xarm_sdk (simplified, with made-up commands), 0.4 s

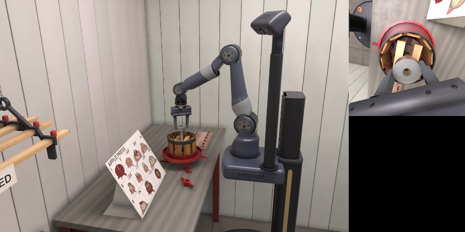R 425 -50 231, 1 0 -100, 87 50 1, 57. Base. Camera 20 1513 817, 26 -92 -31, -96 -26 -3
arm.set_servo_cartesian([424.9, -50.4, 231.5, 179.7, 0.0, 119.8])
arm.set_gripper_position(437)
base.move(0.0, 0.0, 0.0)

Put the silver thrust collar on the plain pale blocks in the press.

arm.set_servo_cartesian([425.6, -50.6, 221.7, 179.6, 0.0, 119.8])
arm.set_gripper_position(325)
base.move(0.0, 0.2, 0.0)
